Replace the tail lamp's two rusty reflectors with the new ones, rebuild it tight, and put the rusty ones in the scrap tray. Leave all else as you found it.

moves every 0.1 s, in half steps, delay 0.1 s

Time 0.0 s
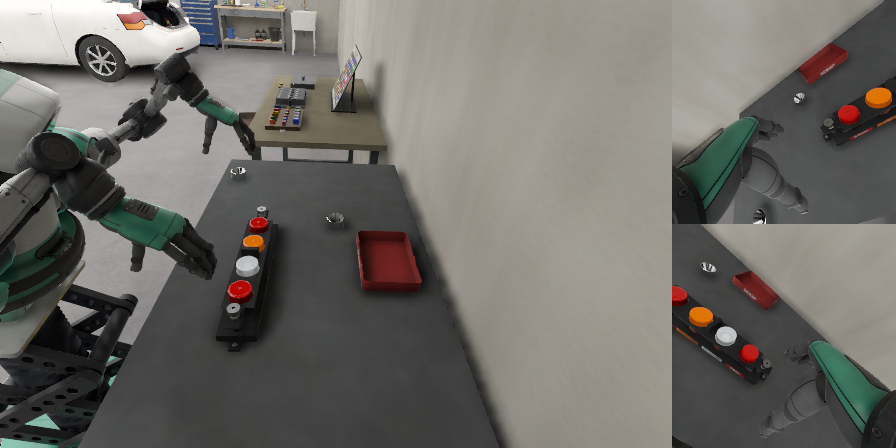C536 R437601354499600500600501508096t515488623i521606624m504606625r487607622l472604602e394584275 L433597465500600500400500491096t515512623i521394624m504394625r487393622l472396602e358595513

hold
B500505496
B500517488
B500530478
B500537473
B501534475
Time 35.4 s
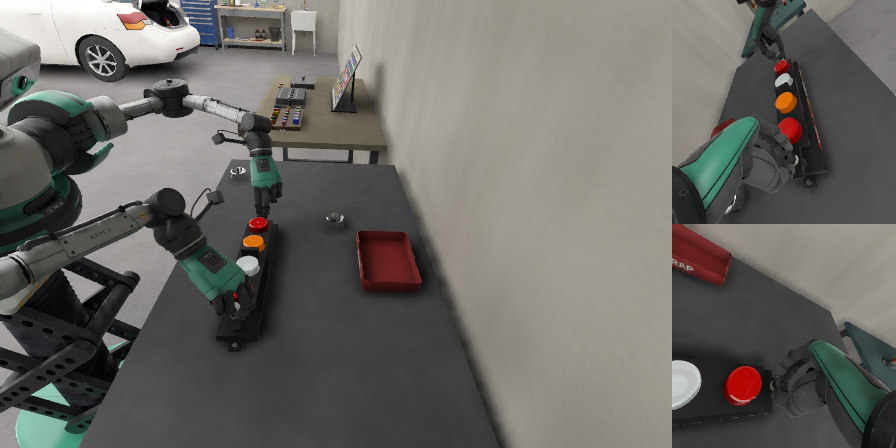C536 R457630357499600500596501472017t517531624i523563625m506563625r490541564l479539558e389571291 L457628444500600500453499588016t514468624i524437625m507437624r490460562l479461556e381578516

R500498500500404500500t501525491i498486496m500488495r500500497 L500496498500404498500r500500497l500500498
R500498500500404500500i498486495r500500497l501501498 L500496498500404500500t505474490m499511495r500500497l500500498
R500498500502404500500l500500498 L500496498500404500500l500500498
R500498498502406500500t501525490r500500497l500500498 L500498498500406500500e523492483
R500498498502408498500 L500498498502406498500r499499499l500499499
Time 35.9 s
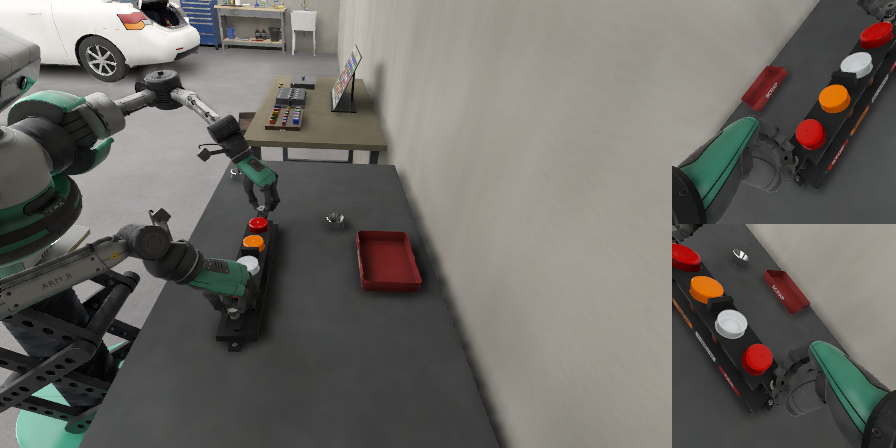C536 R457630357499600500585501552016t516531624i523562625m506563625r490540560l479540555e379575283 L456628444499600499403500525016t514469624i523437625m506438624r491460558l479460553e379574516

R502498500500406498500i498488496r500501497l500501498 L502496500502404500500
R502498500500402500500 L502496500502402500500
R502498500500398500500 L502498500502398500500r500499499l500499499
R502500500500390500500m499488495r499501498l500501498 L502498500502390500500e570474423
R500500500500384500500 L502496500502382502500
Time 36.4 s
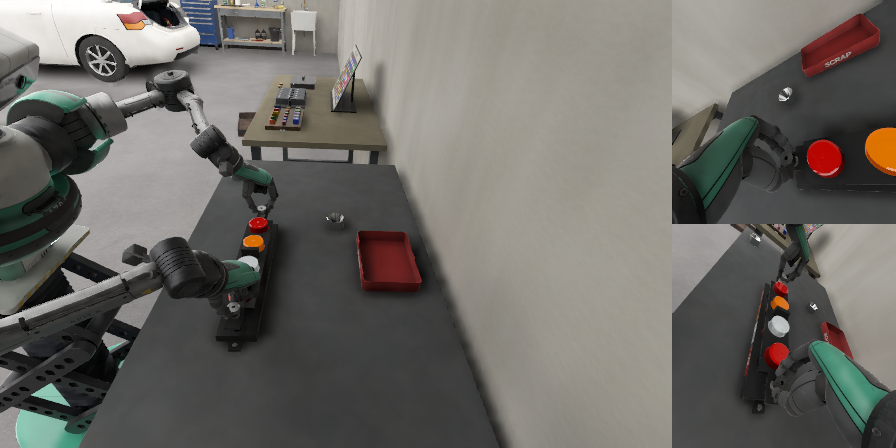C536 R457630357500600500516500599016t516531624i523562625m506563625r490541557l479541552e386580288 L456628444500600499418500442016t514469624i523437625m505438624r490459557l478459551e393571504

R500498502500380500500 L504496500504380502500r500498499e564478405
R500498502500388502500 L502498502504390502500e550470408
R500498504498428502500 L502496502502430500500
L502496502502470500500
R500498502498494500500
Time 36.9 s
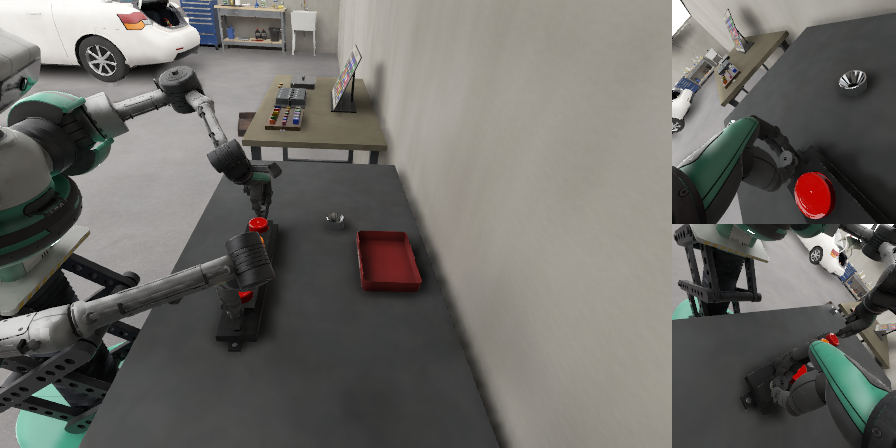C536 R457630357500600501447499585016t517531624i523562625m506562625r490542556l478541551e400582302 L457628444501600500477500403016t513469624i523438625m505438624r490457556l478459551e403566488

hold
hold
Rt500524491r500501500 Lt505474490i499513495
R500498504498506500500t500512496i500494498m500495498 L502496502500506502500t503487496i499506498m500505498e496486500
R500498504498520500500t500499500i500501500m500500501r500499500 L502496502500520502500t500501500i499500500m500500501
R500500502498556500500m500501500r500499500 L502496504500556502500i499499500m500499500
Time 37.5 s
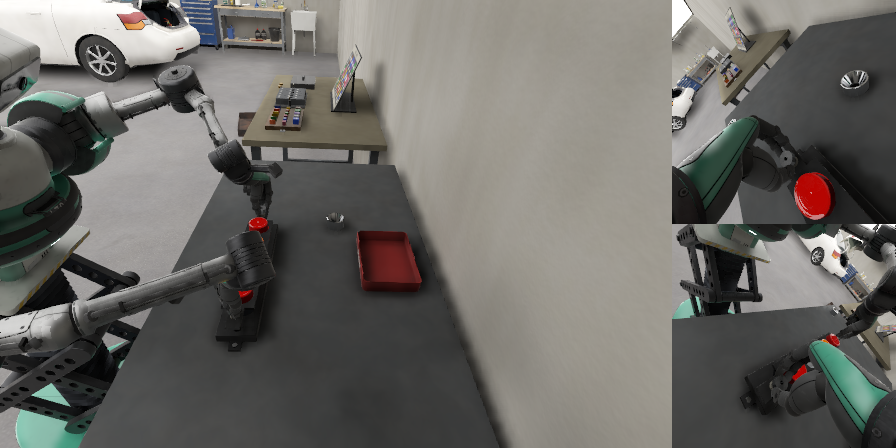C536 R457629357500600501451499587018t517530624i524563625m506562625r490542556l478541551e399582301 L457628444501600500472500404018t513470624i523437625m505438625r490457556l478459551e402564488

R500500502498594500500t500499500i499502500m500502500 L500498502500594502500t500501500i500498500m500498500e455484562
R498500500500616500500t500499500i499502500m500503500 L498500502500614502500t500500499i500497500m500498499
R496498500500618500500t500498500i500503500m500504500e423482432 L496498502500618500500t499501499i500496500m500496500
R496498500502612500500t500495500i500505500m500505500r500500503l501498502 L496500502500612500500t500504499i500495500m500495500r500501502l501502502
R498498502500606500500t499496500i501504500r500499503l500498505 L498498502500606500500t501505500m501495501r500502506l500502505
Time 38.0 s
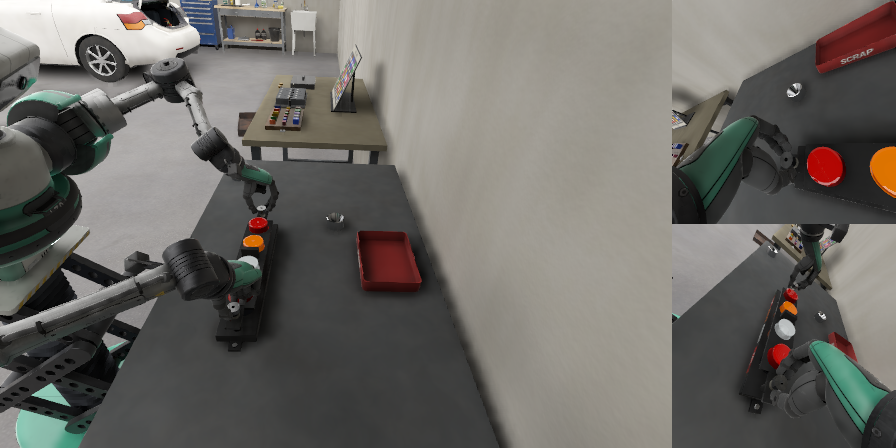C536 R457630357500600499539501592026t516526624i523567625m506567625r490541557l478541551e383580285 L457628444500600500407500463026t514474624i523433625m505433625r490457556l478459551e388565506

R500500502500600500500m500503500r500499507l501498505 L500500502500602500500t501503500i501497500r500501504l500502505e439528559
R500498500500598498500l500500503 L500500502498598500500r500501503
R500498500502596498500r500500503l501500502 L500500500498596500500t500499501r500502503
R500500500502594500500r500500502l500500502e514498509 L500500502498594500500r500502504l501500502
R502500500500594500500r500500502 L502500502500594500500
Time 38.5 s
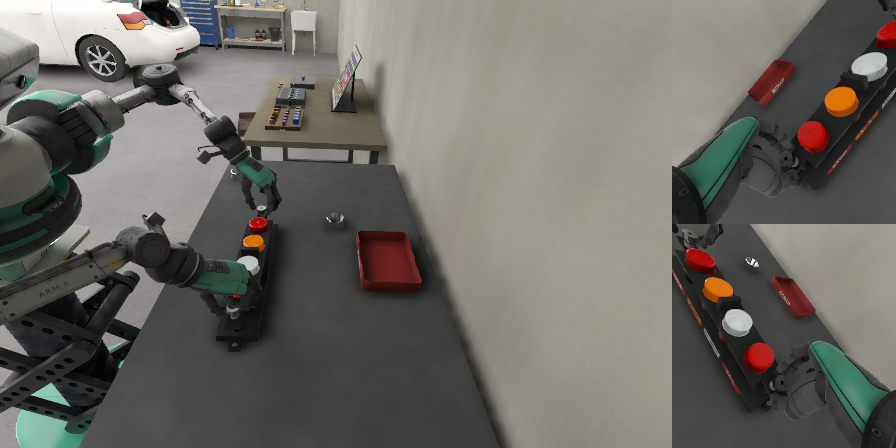C536 R457629357500600500595500532031t516523624i524570625m506570625r490540563l479539557e379576283 L456628444500600500411500546031t514477624i524430625m506430625r490461563l478461557e377571517

R502500500500594500500r500500502l500500502 L504500502500594500500
R502500500500596500500r500500502 L502500500498594502500r500499501l500500502e527538489
R500500500500598500500 L502500500498596502500r500499501
R500500500498606502500e571476573 L500500500498604502500r500499501
R500500500498614502500t500502500i500497500m501498500 L502498500498614500500t500496500i500502500m500503500
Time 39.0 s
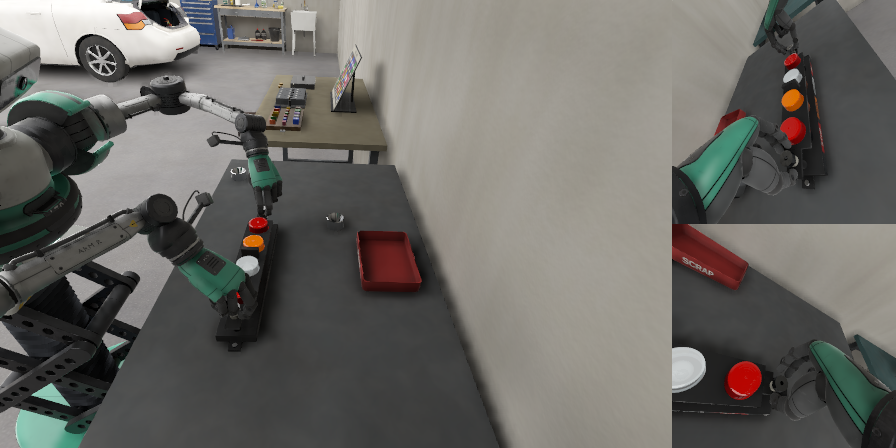C536 R457630357500600501587500451032t515523624i524570625m506570625r490540566l478539559e393574295 L457628444500600501475499597031t515476625i524430625m506430625r490460566l479461559e384579513

R500500500498620502500t500504500i500495500m501496500e568478593 L500500498498620500500t500494500i500504500m500505500
R498502500500612502500t499504500i500495500m500496500e554470591 L500500498500612500500t500494500i500504500m500505500
R498498500498568502500t499504500i500495500m500495500e527462559 L500498498500568500500t500494500i500504500m500505500
R498496500498512502500t500504500i500495500m500495500 L498498500502512500500i500504500m500505500
R496496500498450502500t500504500m500495500e477484469 L496500502502450500500t500500499i500504500
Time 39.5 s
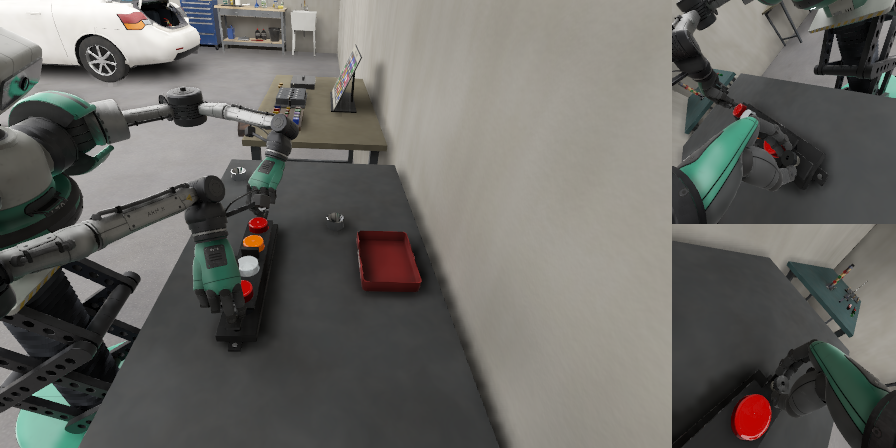C536 R457630357500600500536500407021t515528624i524563626m506564625r490540566l478539559e403567311 L457628444500600499542501591020t514470625i524435625m506437626r490460566l479461560e397581501

R496496500500408502500t501505499i499498499m500498499 L496498502502406500500t501492498i499502500m500502499
R496498500500386500500t501514496i499494498m499495497r500500497l501500498 L498498502502384500500t503481494i498506498m500506497r500500498l500499498
R498500500500382500500t502523492i498489496m499490495 L498500500500380498500t504472490i498511496m499512494r500500497l501500497e427482561
R500498500500388500500t501525490i498486495m499488494r500500497l501501497 L500498498498388498500t504472489i498513495m499514493l501499497
R500498498500398500500t501526490i498485495m500487495r500500497 L498498498498398498500t504472489m499514494r500500497l501499497
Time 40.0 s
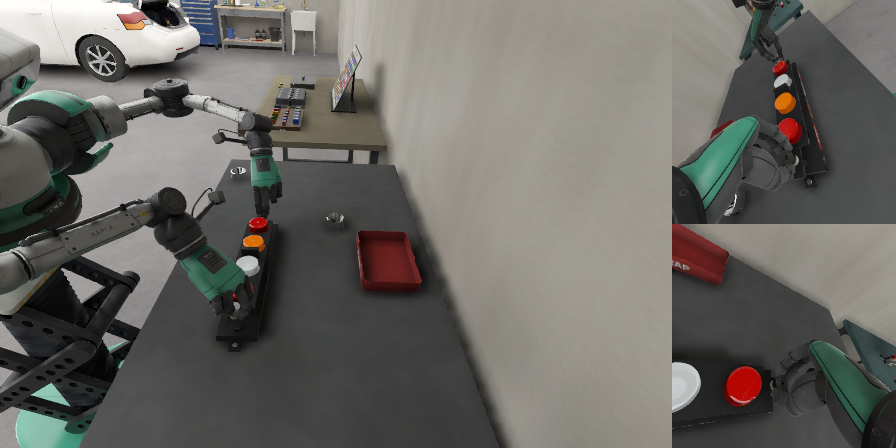C536 R457630357499600500595501470016t516531624i524562625m505563625r490540563l479539557e389569292 L457628444500600501454499589016t514468624i524436625m506438625r490460563l479461557e381578515

R500498498500402498500r500500497l501500498 L500498498500404500500i498513496r500500497
R500498498500404498500r500500497l500500498 L500498498500404500500l500500498e488478505
R500498498502404500500r500500497l500500498e463512472 L500498498500404498500r500500497l500500498
R500498498502406500500 L500498498502406498500e519492487
R502498498502406500500t501525490r500501497l500501498 L502498498502406498500t504473489i498511496m500512494r500499497l500499498
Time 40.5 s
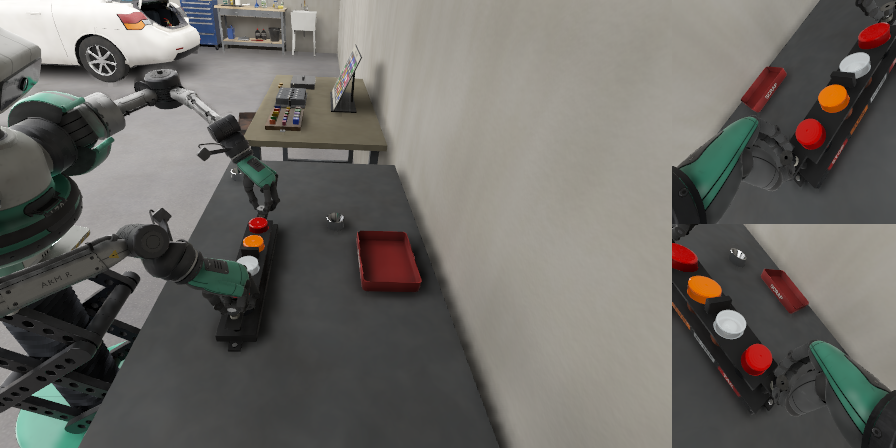C536 R457630357500600499586501551016t516531624i525561625m506563625r490540559l479540554e378574283 L456628444500600500404500526016t514468624i524437625m506438625r491460559l479460554e378573516

R502498500500406500500 L502498498502406500500t504475491m500512495l500499498
R502498500500404500500e531530517 L502496498502402500500t504477491i498510496m500511495
R502498500502400502500t501524491r499501499l500501499 L502498500502400500500i498510497r499499499l500499499
R502498500502392502500 L502498500502392500500t504477492i498509497r499499499l500499499e568474425
R502498500502384502500 L504498500502384500500t504476491i498510497e570478411
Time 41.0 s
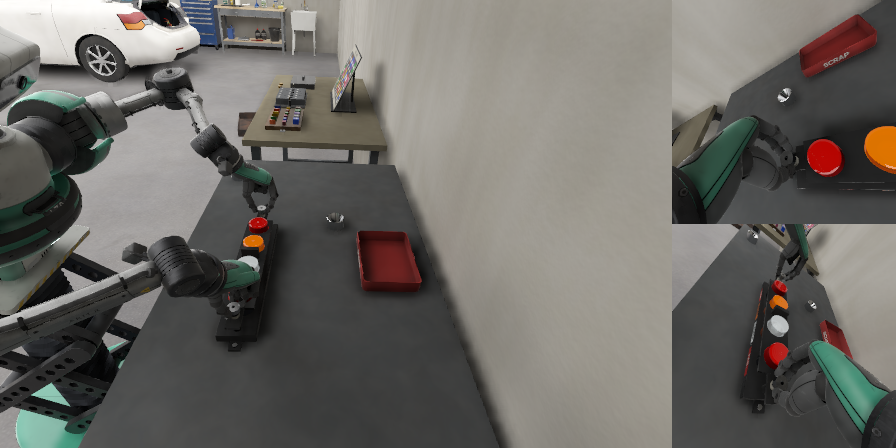C536 R457630357500600499518501598016t515531624i525561625m506562625r490541557l478542552e386581288 L456628444500600499417499444016t514468624i524437625m506438625r490458557l478458551e392570504

R502498500500380502500t501523492i497488496m500489495r500502499l500500499 L504498500504380500500t504474491i498511497m500512495r500499499e566484405
R502498502500388502500t500517495i498491497m500492497r500501499 L502498500504388500500t503480493i499508497m500509496e552474406
R500498502502432502500t500506499i499497499m500497499l501500500 L502498502502432500500t502493498i500502499m500503499
R500498502502488502500t500499500i501500500m500501500r500499501l500500501 L502496502502486502500t501500500i500499500m499500500r500501500
R500498502500550500500i500501500r500499501 L502498502500548502500t501501500i500498500m500499500
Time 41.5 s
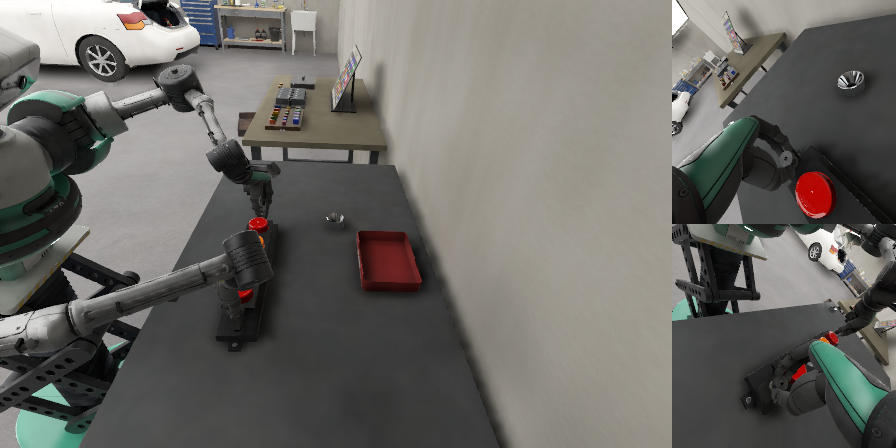C536 R457629357500600501451500587018t516529625i525562626m506563625r490542556l478542551e399582301 L457628444501600500471500404018t513470624i524437625m506437625r490458556l478458551e402565488

R500500502498592500500t500499500i500502500m500502500 L500498502500592502500t501501500i500497500m500498500
R498500500500614500500t500499500i500502500m500503500 L498498502500616500500t501501499i500497500m500497499
R498498500502618500500t500495500i500506500m500506500r500499501l501500501e425486432 L498500502500618500500t500505499i500494500m500494499r500500502l500501501e434500585
R498496502502614500500t500495500i499507500r500498503l500500501 L498500502500612500500t501505499m500495500r500502503l500502503
R498498502502606500500i499505500r500499506l501498503 L498498500500606500500i500498500r500501506l501502506
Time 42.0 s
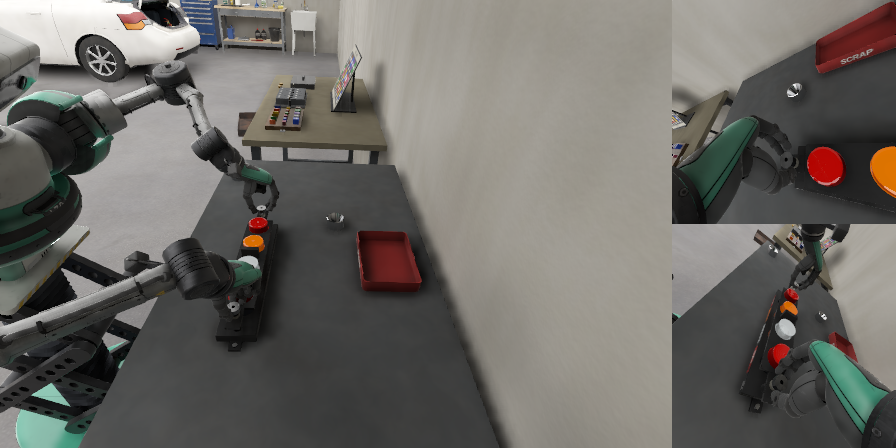C536 R457629357500600499539501592029t515525624i525569626m506569625r490541558l478542553e383580285 L457628444500600500407500463030t514476624i523431625m506431625r490459558l478459552e388566506

R500500500502600498500t500499500l500499503 L498500500500602500500t501501501i500500501r500501504l500501504e439526557
R500500500502598498500r500500503l501497504 L500500502500598500500r500500503
R500498502500596500500r500500502l501498503 L500500502498596500500r500500502l500500502
R500498500500594500500r500500502l501499504 L502500502498594500500t500499500r500500502
R502498500500594500500r500500502 L502500502498592500500r500500502
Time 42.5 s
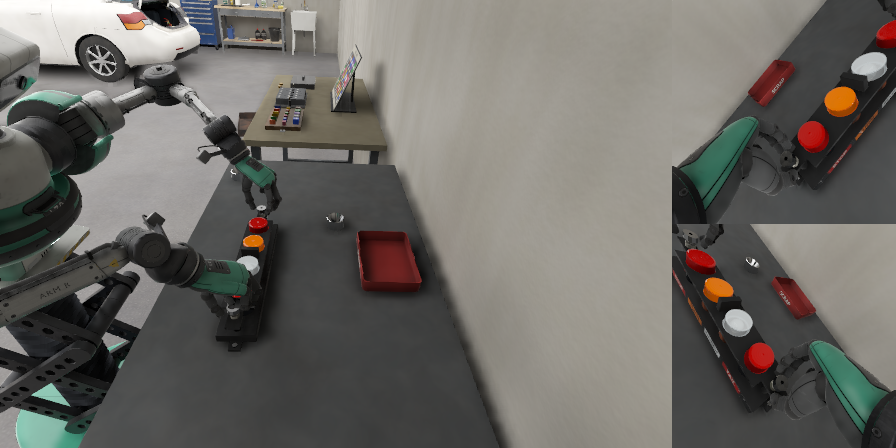C536 R457629357500600500595500533032t515524624i524570626m506570625r490540564l479538558e380577283 L456628444500600501411500546031t515477625i523430626m506430625r490460563l478460557e377572517

R502500500500594500500r500500502 L502500502498592500500r500500502l500500501
R502500500500596500500 L502500500498594502500r500500502l500500501e522534491
R500500500500598500500 L502500500498598502500
R500500500498606502500e569484569 L500500500500606502500l501501501
R500500500498616502500t500503500i500496500m500497500 L502500500500614500500t500497500i500504500m500502500l501501501
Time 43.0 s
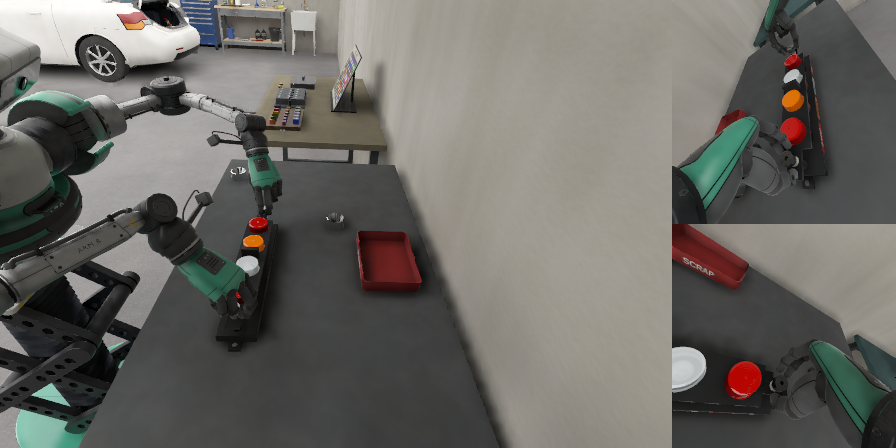C536 R457629357500600501587500451032t515524624i524570626m506570625r490540566l479539560e393574295 L457628444500600501475499597031t515476625i523430626m506430625r490460566l478460559e384579513

R500500500498620502500t500505500i500494500m500495500e568476593 L500500498498620500500t500494500i500506500m500505500
R498502500498612502500t500505500i500494500m500495500e554468591 L500502498498612500500i500506500
R500498500498568502500t500505500i500494500m500495500 L500498498500568500500t500495500i500506500m500505500
R498496500498512502500t500504500m500495500 L500498500502512500500t500495500i500502500m500505500
R496498498500450502500t500501500i500498500m500499500 L498498502502450500500t501491497i499506498m500503499r500499499l500500499
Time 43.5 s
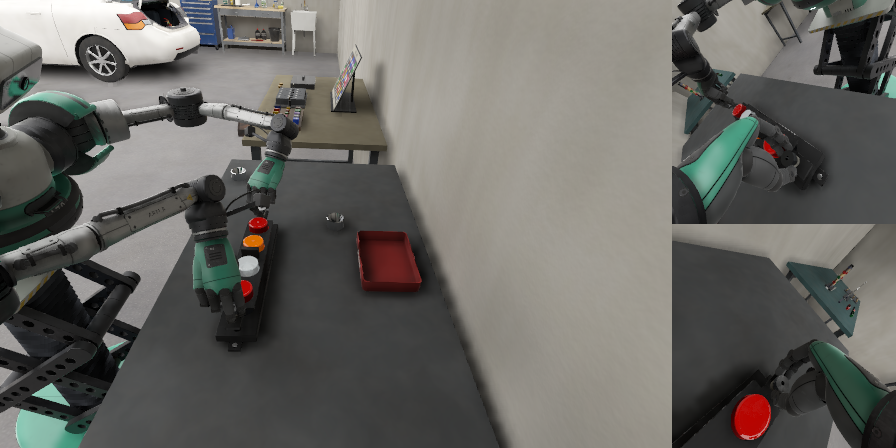C536 R457630357500600500536500407020t515529625i524562626m506564626r490540566l479539560e403569310 L457628444500600500542500591020t515471625i524436626m506437625r490460566l479461559e397581501

R498498500500408500500t501511497i499495498m500496498r500500499l500500499e455490434 L498498502502406500500t501482494i498511496m500506497r500500497l500500497
R498498500500386500500t502521492i498490496m499491495r500500497l500500497 L498498502500384500500t502481493i498511496m500506496l501500497
R498498500498382500500t502528489i498486495m499488494l501500497 L498498500500380498500t503479492i498513495m500508496r500500497
R498498498500388500500r500500497e430518421 L498498498500388498500t504476491i498514495m499510496r500500497l501499497
R498496498500398500500t499526490i498486495m500487495r500500497l501501497 L498496498500398498500t505475490i498515494m499511495r500500497
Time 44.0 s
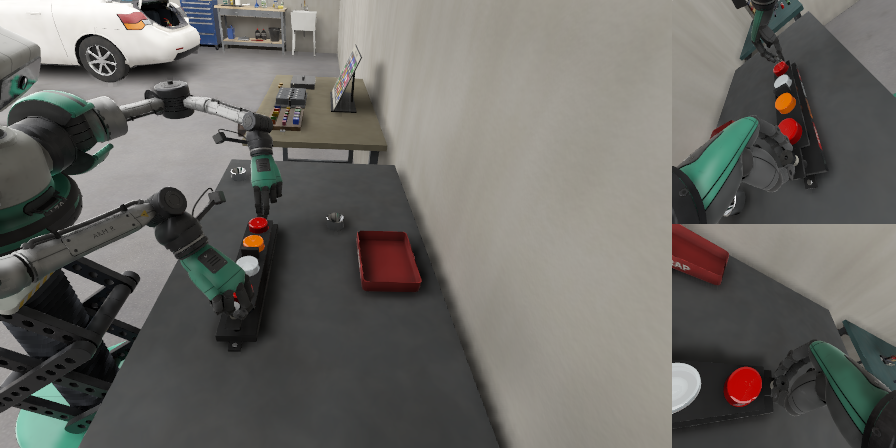C536 R457630358499600500596500470015t518532624i524560625m505563625r490540563l479539557e389570292 L457628444499600501454499589016t514468624i524437625m506437624r490460562l479461556e381579516

R500496496500402500500 L500496498500404498500i497515495r500500497e471478517
R500498498500404500500r500500497 L500496498500404498500m500510496r500500497l500500498
R500498496502404500500i497489496r500501497l500500498 L498496498500404498500l500500498
R500498496502406500500t499524490l500500498e477510483 L500496498500406500500
R502498496502406500500t499523492i497490497m500488495r500501498l500500498 L502496498500408500500r499499498l500499499e537492472
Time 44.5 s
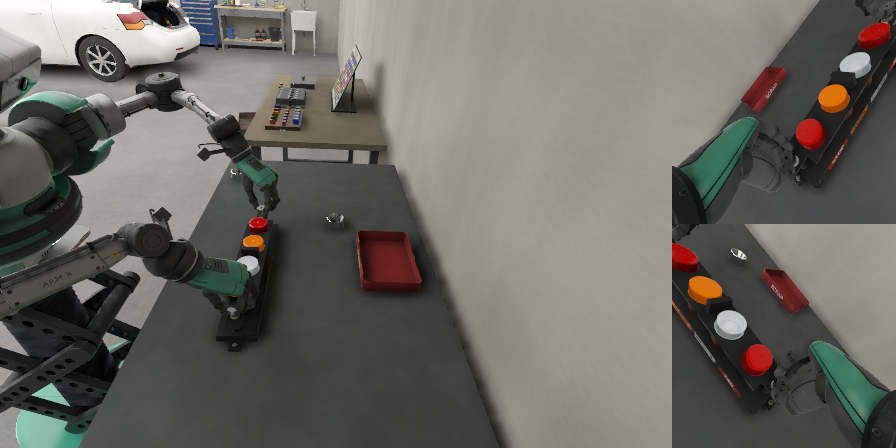C536 R457630358499600499586501551015t517532624i524560625m506563625r490540559l479540553e379575283 L456628444499600499403500526016t514468624i523437625m506438624r491460558l479460552e379575517

R502498498502406500500t499521492i498490497r500501498l500501498 L502496498502406500500
R504498498502404500500m500489495e527534513 L502498498502402498500
R504498498502400500500t498519493i498491497m500490496r500501499 L502498498504398500500t505475490r500498499l500499499e567482439
R504498498502392502500t498518494i498492497r499501499l500501499 L502496498502392500500e572474421
R504498500500384502500m500491496 L504496500502384500500
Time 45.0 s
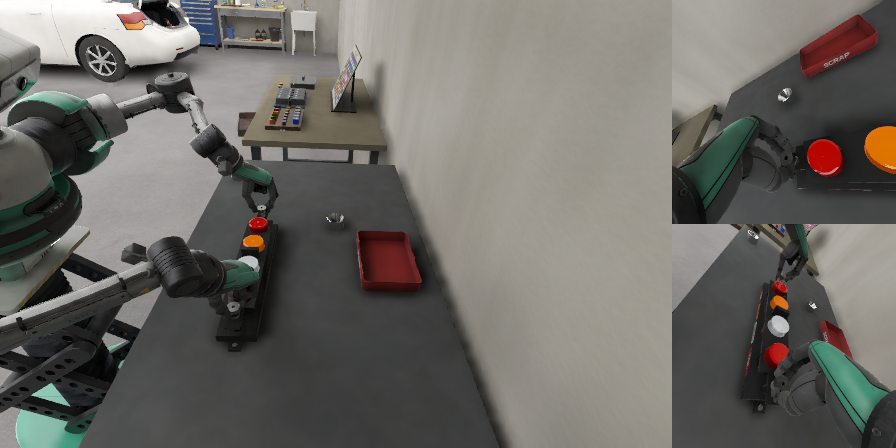C536 R457629357500600499518501598016t517531624i524560625m506563625r490542557l478541551e386580288 L456628444500600499417499444016t514469624i523437625m506438624r490458556l478458551e393572504

R502498500500380500500t497517494i498492497r499501499 L504498500502380500500e564474405
R502498502502386500500t497518494 L502498500504386502500e551458404
R502498502502426502500t498521493i498491497m500489496 L502496500504426502500
R502496504500468502500t499525491i497489496m500487495r500501500 L502496502502468502500
Rt499526490i497488496m500487494 L502496502
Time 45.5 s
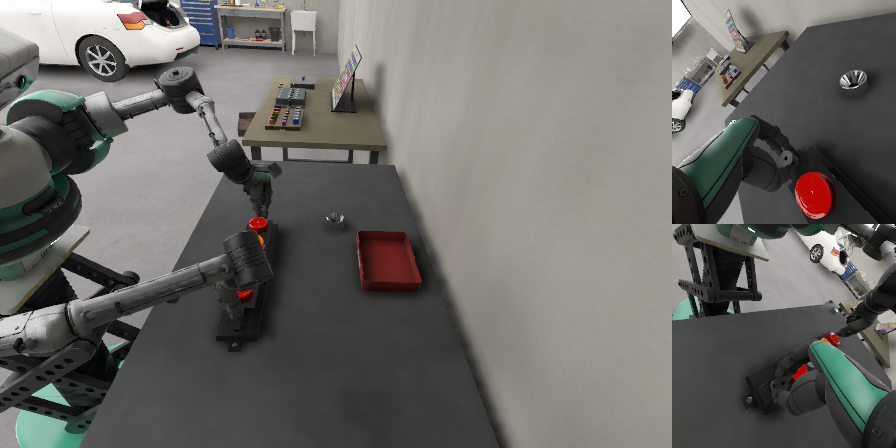C536 R457629357500600500446500584016t516531624i524560625m506563625r490543556l478542551e399582302 L456628444500600500477500403016t514469624i523438625m506438624r490458556l478458551e403566487

Rt499525490i498489496
R502498504t499523491
R502498504500504500500t499512496i499495498m499494497 L502496502500504500500t503486496i499507498m500505498e498488498
R502498504502510500500t500501500i499500500m499500500 L502496502500510500500t501500500i500500501m500501500e494482502
R502498502502536500500t500499500i499501500m500501500 L502496502500536500500t500501500i500499500m500499500
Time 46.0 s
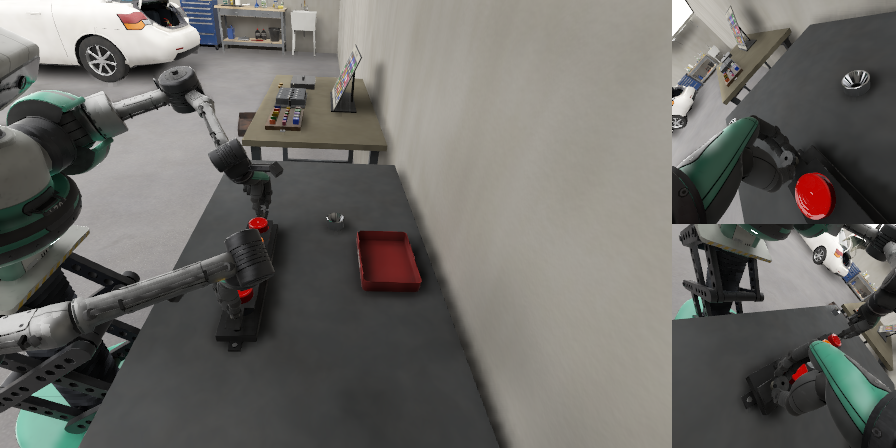C536 R457630357501600500448500586017t516530624i524560625m506564625r490543556l478541551e399582301 L456628444500600500475500403018t514470624i523437626m506438624r490458556l478458551e402565487

R502498502500576500500t500499500i499502500m500502500 L502498502500576502500t500501500i500498500m500498500e464476544
R502498502500608502500t500499500i499502500m500502500 L500500502500608502500t500501499i500498499m500498499
R500496502502620500500t500498500i499502500m500503500e427488431 L498498500500620500500t500501500i500497500m500497500
R500496502502618500500t500494500i500507500m500505501r500498503l500499503 L498498502500616500500t500504500i500494500m500494501r500500503l500501503
R498498502502610500500t499495500i500507499m500504500r500499503 L498498502500608500500t500505500i500495500r500501504
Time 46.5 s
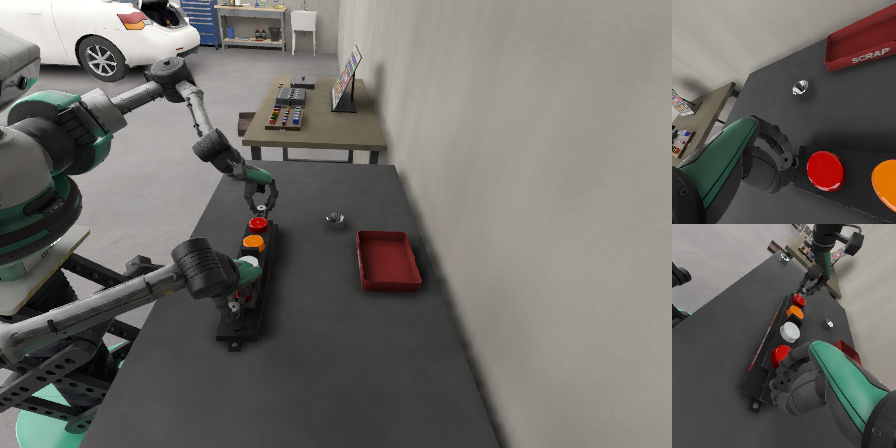C536 R457629357500600499529501596025t516527624i523566626m506568625r490543557l478541551e385580287 L457628444500600500411500455026t514474624i523433626m506434625r490458557l478459552e390564504

R498500502502604500500t499497500i500505500r500498506l501498506 L498502502500602500500t500503500r500503505l501502506
R500498502502600498500i500501500r500500504l501499503e471478483 L498502500498600500500m501499500r500501505
R500498500502596498500 L500500500498598500500m501499500r500501504l500500503
R500498500502594498500r500500502l500500502 L500498502498596500500t501499500r500499503l500500502
R502500500500594500500r500500502e525498517 L502498502498594500500r500500502l500500502
